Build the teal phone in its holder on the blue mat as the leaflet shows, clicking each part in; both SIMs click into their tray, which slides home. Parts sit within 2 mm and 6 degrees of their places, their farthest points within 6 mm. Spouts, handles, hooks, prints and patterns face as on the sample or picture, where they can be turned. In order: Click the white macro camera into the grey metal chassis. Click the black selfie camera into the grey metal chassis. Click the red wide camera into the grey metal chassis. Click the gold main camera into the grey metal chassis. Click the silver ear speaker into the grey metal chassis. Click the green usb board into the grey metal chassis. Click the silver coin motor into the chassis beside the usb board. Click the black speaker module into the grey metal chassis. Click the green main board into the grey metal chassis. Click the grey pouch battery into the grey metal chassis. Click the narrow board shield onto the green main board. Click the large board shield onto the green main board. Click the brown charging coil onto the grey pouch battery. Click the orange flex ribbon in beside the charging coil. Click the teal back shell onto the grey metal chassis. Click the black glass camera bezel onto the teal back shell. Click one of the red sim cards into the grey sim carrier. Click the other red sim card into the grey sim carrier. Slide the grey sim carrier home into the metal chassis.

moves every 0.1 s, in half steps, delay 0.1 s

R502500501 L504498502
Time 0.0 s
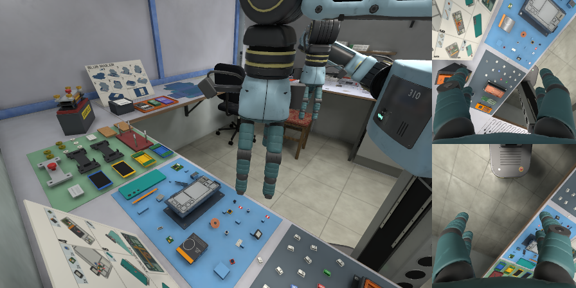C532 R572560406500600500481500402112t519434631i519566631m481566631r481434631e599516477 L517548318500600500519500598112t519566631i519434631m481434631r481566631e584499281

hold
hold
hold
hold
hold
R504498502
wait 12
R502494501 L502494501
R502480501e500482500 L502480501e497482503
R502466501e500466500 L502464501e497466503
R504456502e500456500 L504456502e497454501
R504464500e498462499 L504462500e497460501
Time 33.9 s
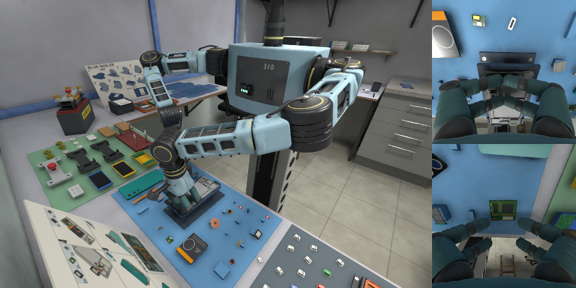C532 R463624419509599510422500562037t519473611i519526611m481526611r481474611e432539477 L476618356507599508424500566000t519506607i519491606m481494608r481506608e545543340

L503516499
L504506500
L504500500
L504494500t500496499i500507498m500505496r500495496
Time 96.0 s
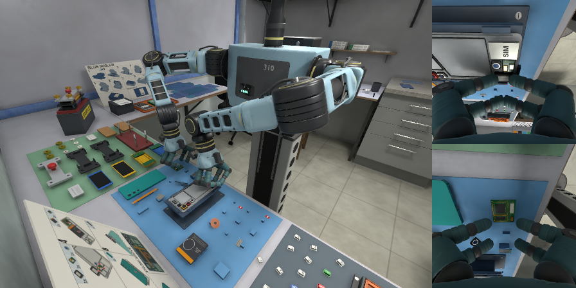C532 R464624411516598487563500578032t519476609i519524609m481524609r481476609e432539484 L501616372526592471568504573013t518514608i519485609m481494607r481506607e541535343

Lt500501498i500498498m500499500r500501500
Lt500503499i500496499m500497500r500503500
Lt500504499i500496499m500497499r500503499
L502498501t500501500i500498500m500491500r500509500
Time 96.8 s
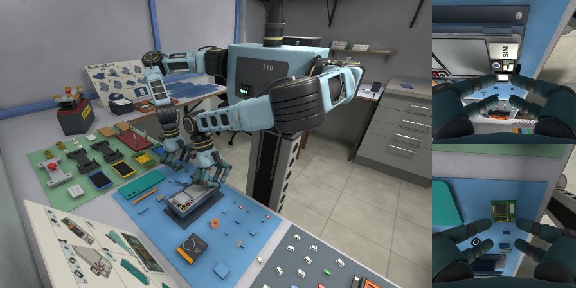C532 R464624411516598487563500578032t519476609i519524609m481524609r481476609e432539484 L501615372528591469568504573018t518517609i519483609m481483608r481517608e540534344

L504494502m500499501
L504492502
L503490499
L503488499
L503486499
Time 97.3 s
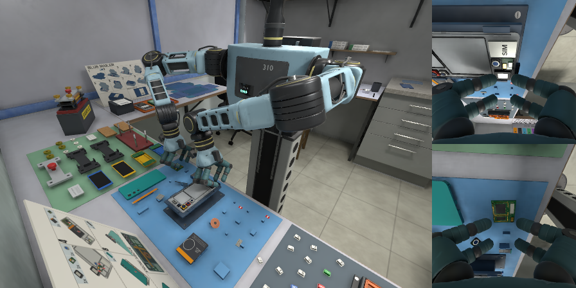C532 R464624411516598487563500578032t519476609i519524609m481524609r481476609e432539484 L501614372528591469568504573019t518517609i519483609m481482609r481517609e540534344

L502488501
L502490501
L502492501
hold
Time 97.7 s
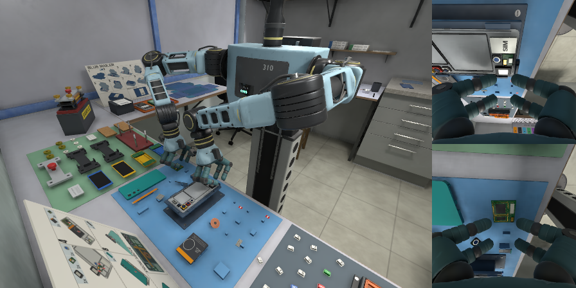C532 R464624411516598487563500578032t519476609i519524609m481524609r481476609e432539484 L501612372528591469568504573019t518517609i519483609m481482609r481517609e540533343

hold
hold
R502508501 L502500495502494501500t500506500i500494500m500494500r500506500
R501518503 L502500486503486503500t500515507i500485507m500486507r500515507
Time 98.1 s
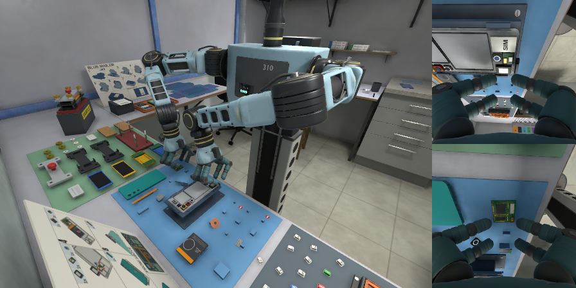C532 R464624411516598487563500578032t519476609i519524609m481524609r481476609e432539484 L501612372528591469568504573019t518517609i519482609m481482609r481518609e540533343

R501522503 L498500460506464507500
R502522501 L495502432510442513500m500491505r500509505
R502516501 L489502401512414518500i500496502
R503512499 L485504380511394525500e573508449
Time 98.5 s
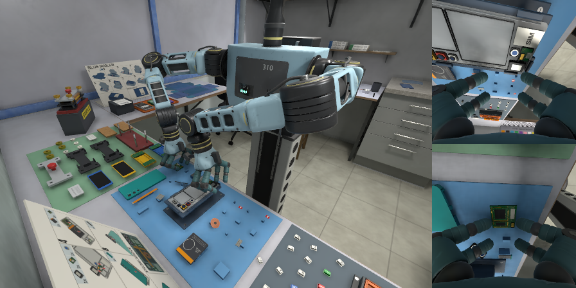C532 R464628411516598487563500578032t519476609i519524609m481524609r481476609e432541483 L500612363529594482545503589047t519532616i519468615m481469616r481531616e547534338

L479504368509382530500e575508454
Rt500505500i500495500m500495500r500505500 L477504365503378534500
L473506363496376533500
R502500501t500505500i500495500m500495500r500505500 L471506367492378534500
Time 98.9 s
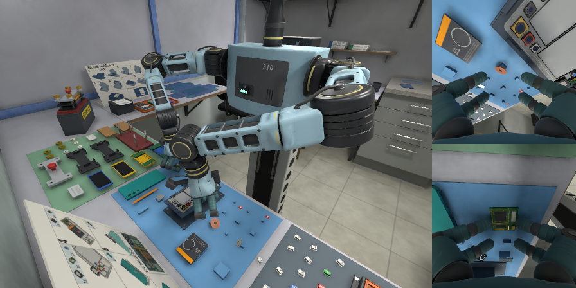C532 R464629411516598487563500578025t519480609i519521609m481521609r481479609e432541483 L495613342518598502479502598048t519532616i519468616m481468616r481532616e558535331

Rt500505500i500495500m500495500r500505500 L471514378487388529500
Rt500501499i500498499m500499499r500501499 L474520395487404525500
Rt500503497i500494496m500496497r500504497 L480522426488432517500
Rt500506495i500490493m500493495r500507495 L487518455491458509500
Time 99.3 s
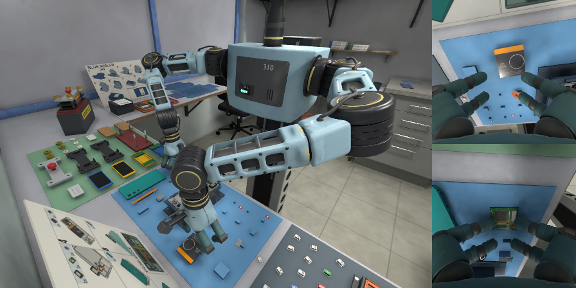C532 R464629411516598487563500578025t519480609i519521609m481517608r481483608e432541483 L491616324502600503429500570048t519532616i519468616m481468616r481532616e562538330

R501498503i500489493m500492495r500508495 L494512480
R501494503t500508496i500488494r500506497
R502490501m500497499r500503499
R503484499i500488493m500499500r500501500
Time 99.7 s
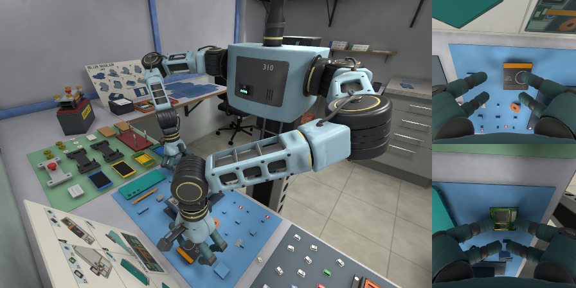C532 R464628411516598487563500578025t519480609i519521610m481510604r481490604e432541484 L489617321501600500423500564048t518532616i519468616m481468616r481532616e562539330

R505474493t500507496m500500501
R508460482
R516450448500502500500
R526446411
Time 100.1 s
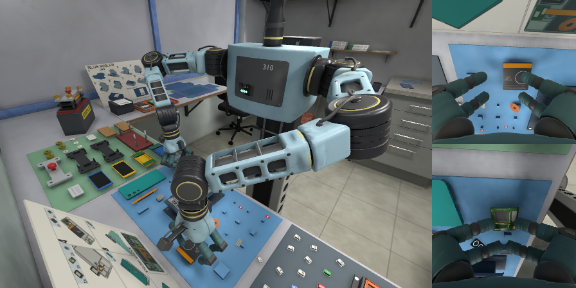C532 R464623408516598487563500578025t519481609i519521610m481510604r481490604e432539482 L489617322501600500423500564048t518532616i519468616m481468616r481532616e562539330

R536446374500504500500e497482369
R543450348500504500500e508488348
R549462334500506500500e523492335
R550476332 Le497500501
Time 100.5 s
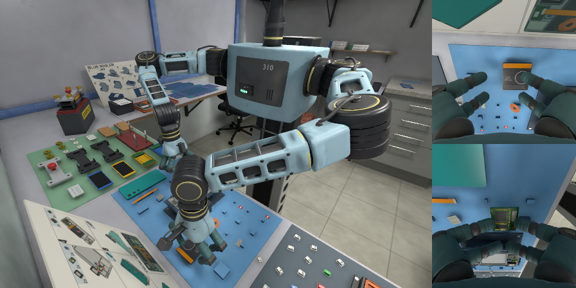C532 R469616389516598487564499577025t519481609i519521610m481510604r481490604e431537466 L489617321501600500423500564048t518532616i519468616m481468616r481532616e562539330

R549488340497506501500
R544492356
R534496395
R521500433
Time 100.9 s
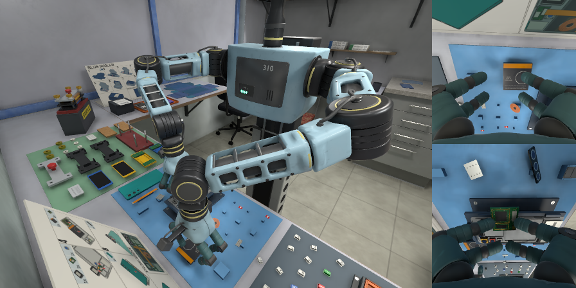C532 R477614362516598488566499575025t519481609i519521610m481510604r481490604e441538437 L489617321501600500423500564048t518532616i519468616m481468616r481532616e562538330

R510502467
R503506488498502499500
R499506497
R499506502
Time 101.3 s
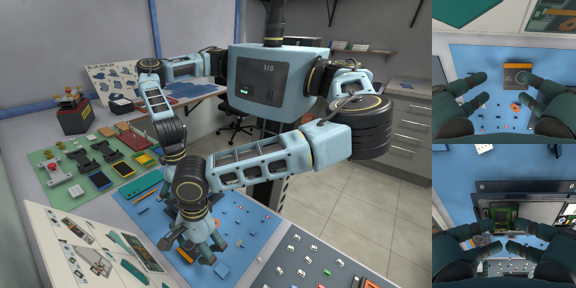C532 R478614357516598487567499575025t519481609i519521610m481510604r481490604e443539434 L489617321501600500423500564048t519532616i519468616m481468616r481532616e562538330

R499502502497500501500
hold
R501500503
hold
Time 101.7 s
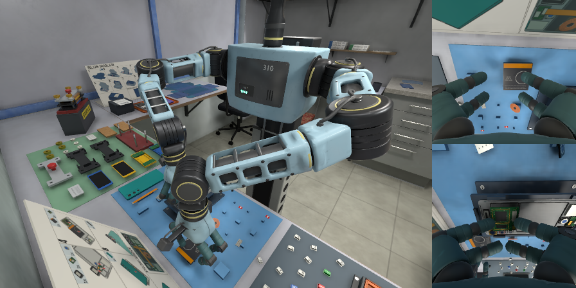C532 R478615357515598486567500574025t519481609i519521610m481510604r481490604e443540434 L489617321501600500423500564048t519532616i519468616m481468616r481532616e562538330

hold
hold
Rt500507497i500487492
R498498504 L498498504
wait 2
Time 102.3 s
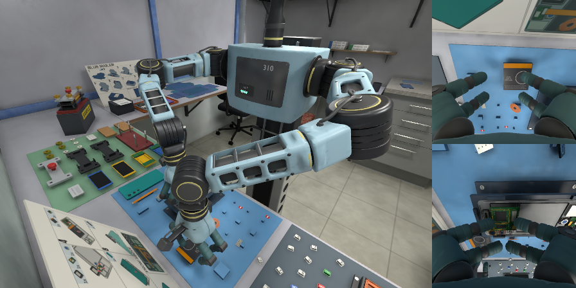C532 R478615357515598486567500574024t519480609i519521610m481510604r481490604e443540434 L489617321501600500423500564048t518532616i519468616m481468616r481532616e562538330

hold
R501500503
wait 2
R501502503503500499500 L502494501
R501504503 L504488500
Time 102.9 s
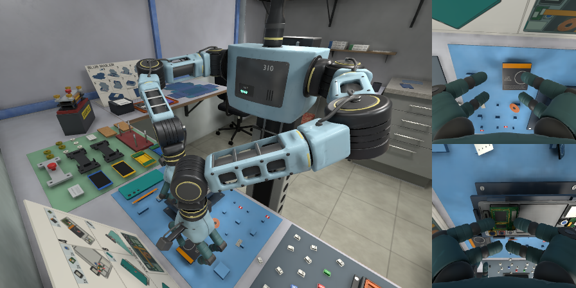C532 R478615358515598486567500574024t519480609i519521610m481510604r481490604e443540434 L489617322501600500423500564048t518532616i519468616m481468616r481532616e561538330

R502504501 L509482495
R504504502501498498500 L515480491
R502504501 L522488486
Rt500505497i500490494 L523496482
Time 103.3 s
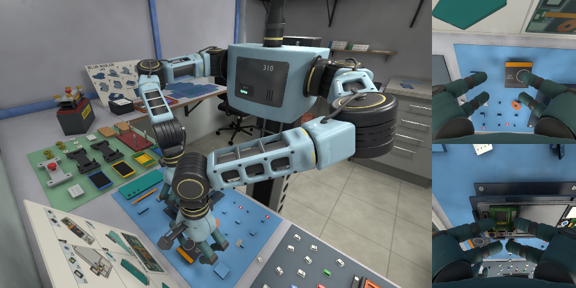C532 R478616358516598487567499575024t519480609i519521610m481510604r481490604e443540434 L490615321501600500423500564048t518532616i519468616m481468616r481532616e563537329

Rt500502499i500497498 L523506484
Rt500499500i500501500m500501500r500499500 L516508488
R501496503t500496500i500504500m500503500r500497500
R501494503t500495500i500505500m500506500r500495500
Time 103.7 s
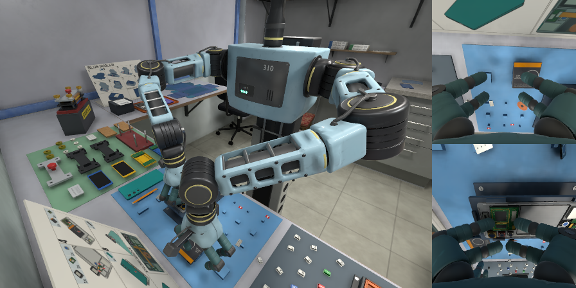C532 R478616357517598487566498575027t519479609i519522610m481511605r481489604e443541434 L494616318501600500423500564048t518532616i519468616m481468616r481532616e566537328

R501490503t500497500i500503500m500510503r500490503 L502500501
R501490503t500505499i500494499m500503504r500496505
R502494501504500506500t500505500i500491499m500501504
R504500502507500510500t500505500i500494500
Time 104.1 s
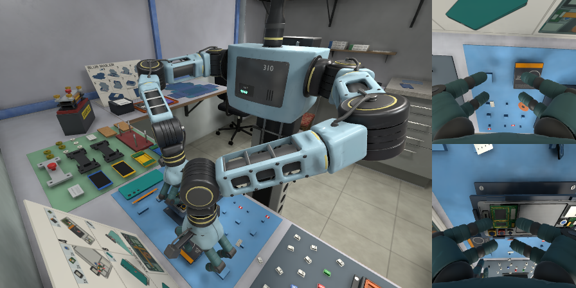C532 R478615358517598487566498575027t519479609i519522610m481517607r481483607e443540434 L494616317501600500423500564048t519532616i519468616m481468616r481532616e566537328

R504502500506500511500t500501500i500499500m500500501r500500501
R504504502505500509500t500503499i500497498m500496499r500503499
Rt500501500i500499500m500499500r500500501
R502504501t500503499i500495498m500496498r500504498
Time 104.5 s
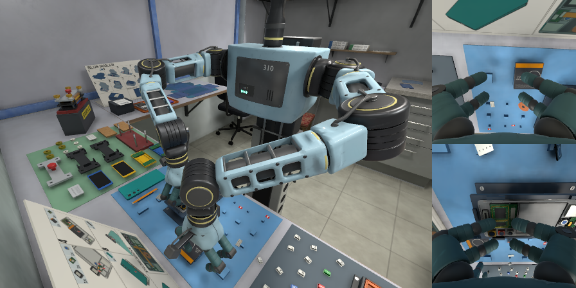C532 R478616357511599491566499575018t519482609i519517609m481515609r481484608e445539431 L494616317501600500423500564048t518532616i519468616m481468616r481532616e566537328

R501510503t500500501i500500501m500501500r500500501
R501518503t500501501i500500501
R501524503i500501501m500502501
R501528503t500501500r500499500
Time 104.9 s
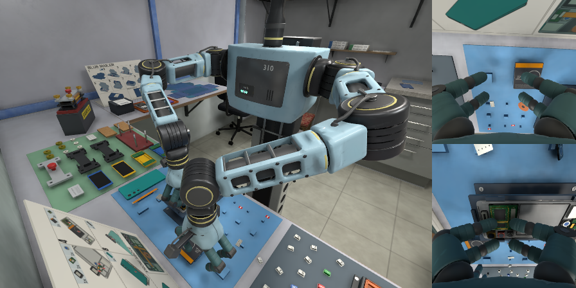C532 R478617357511599491566500575015t519484609i519515608m481515608r481485609e445540430 L494616317501600500423500564048t518532616i519468616m481468616r481532616e566537328

R501532503
R501534503i500501503
Rt500500502i500501504
R501528503t500499502i500501503m500498499r500502499
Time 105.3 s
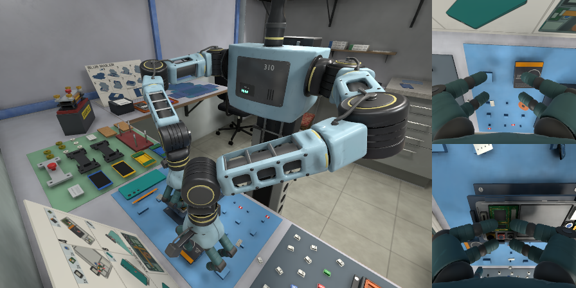C532 R479618357510599491566500575015t519485607i519515605m481516609r481484609e446540430 L494616318501600500423500564048t518532616i519468616m481468616r481532616e566538328

R501518503t500501500i500498501m500495497r500505497
R501508503t500503499i500494499m500492495r500508495
R501498503t500504499m500493496r500507495
R502486505t500503500m500497498r500504498
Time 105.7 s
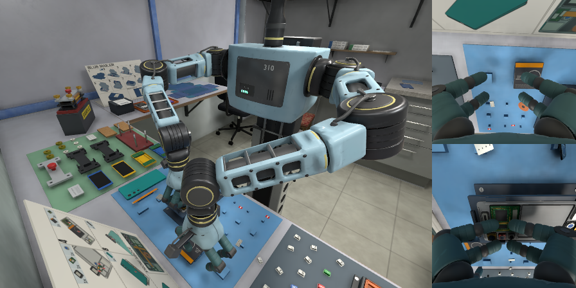C532 R478618357510599491566500575010t519487606i519513605m481509605r481491605e446540430 L494616317501600500423500564048t519532616i519468616m481468616r481532616e566538328

R502478505t500497503i500504504m500507504r500493504
R502474505
R501478503
hold
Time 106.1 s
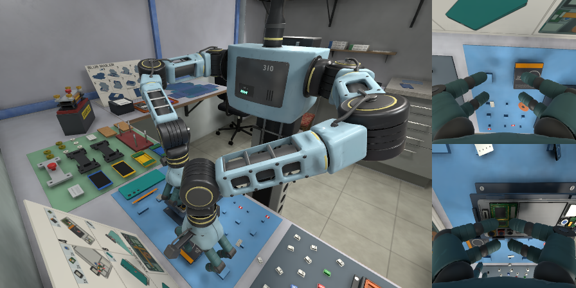C532 R479614357511599491566500575015t519484609i519515609m481515608r481485608e445539431 L494616317501600500423500564048t519532616i519468616m481468616r481532616e566537328

hold
hold
R501496503
R501492503
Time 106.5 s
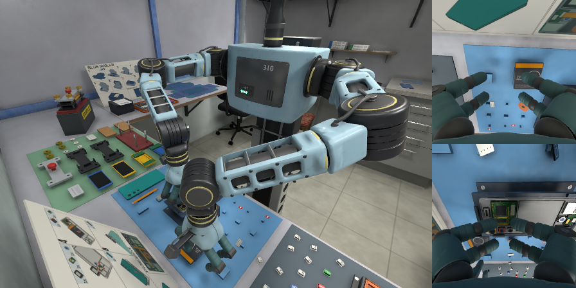C532 R478614357511599491566499575016t519484609i519516609m481516609r481484609e445538431 L494616317501600500423500564048t518532616i519468616m481468616r481532616e566537328

hold
R499494502 L501498503
hold
hold
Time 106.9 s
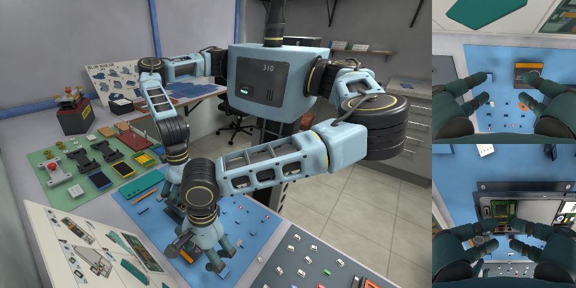C532 R478613357511599491566499575016t519484609i519516609m481516609r481484609e445538431 L494616317501600500423500564048t519532616i519468616m481468616r481532616e566537328

hold
R492496508500496500500t500499500m500501500r500499500 L495494507
R480494515500492500500 L490490513
R455492528497482501500 L479488523
R432496540497474501500 L468494532
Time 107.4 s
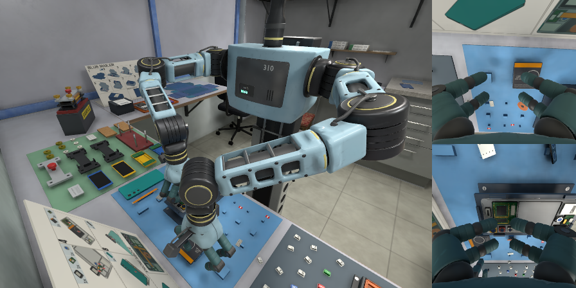C532 R477612358511599491564499577017t519483609i519516609m481516609r481483609e443538433 L493615318501600500423500564048t518532616i519468616m481468616r481532616e565537329

R415508548499466502500 L461508538
R412524551500464500500 L459524539
R424538543500470500500 L467532531499500502500
R443546534500478500500 L477532523
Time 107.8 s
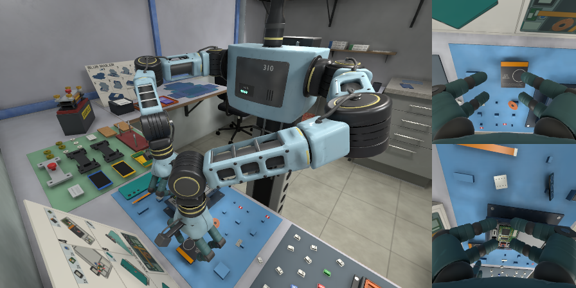C532 R464614366512599492550500587017t519483609i519516609m481517609r481483609e438539442 L487617324501600500423501564048t518532616i519468616m481468616r481532616e559539331

R467542520499486502500 L490524513
R486534511 L497516507
R496522505 L501510503
R499514502
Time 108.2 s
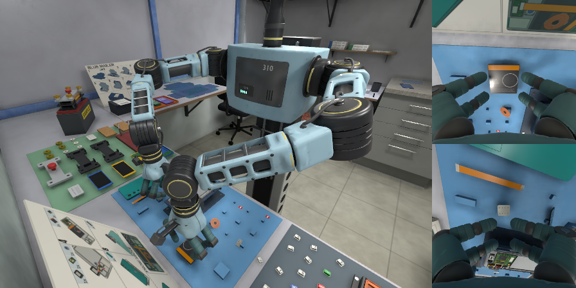C532 R458621369513599493542501591017t519483609i519516609m481517609r481483609e437542444 L484621326500600500423500564048t518532616i519468616m481468616r481532616e557541332

R502508501
hold
R502502501
hold
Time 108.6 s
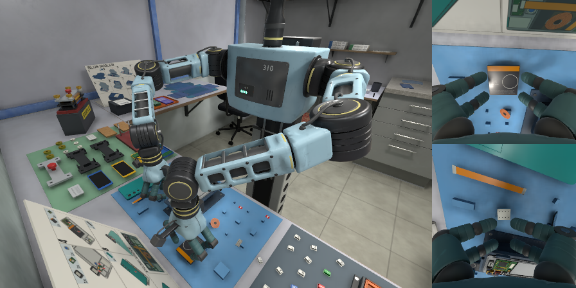C532 R458622369513599493542501591017t519483609i519516609m481517609r481483609e438542444 L484621326500600500423500564048t518532616i519468616m481468616r481532616e557541332

hold
hold
R501492503 L504510502
R500486504 L504518502
R490476513 L505526502498500499500
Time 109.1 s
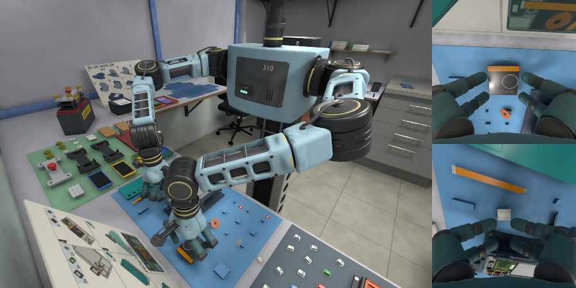C532 R458622369513599493542501591017t519483609i519516609m481517609r481483609e437542444 L484622326500600500423500564048t519532616i519468616m481468616r481532616e557542332

R476470524 L504524502
R462472536 L504518502
R455478542 L501512503
R461488539 L501506503
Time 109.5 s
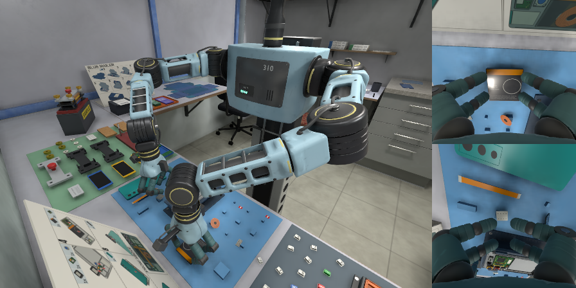C532 R454618372513599493542501591017t519483609i519516609m481517609r481483609e436540448 L485626326501600499423501564048t518532616i519468616m481468616r481532616e556543333

R469494530
Lr500501500
R492500508 Lt500495496r500496496
hold
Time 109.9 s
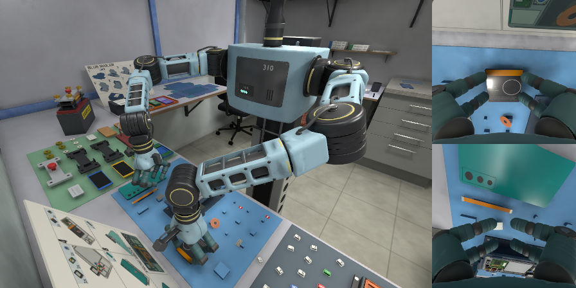C532 R449617377513599493542501591017t519483609i519516609m481517609r481483609e434540454 L485626326500600499423501564048t519532616i519468616m481468616r481531615e556544333

Lt500496496r500496496
Lt500499499r500499500
Lt500497499i500507498m500507498r500495498
hold
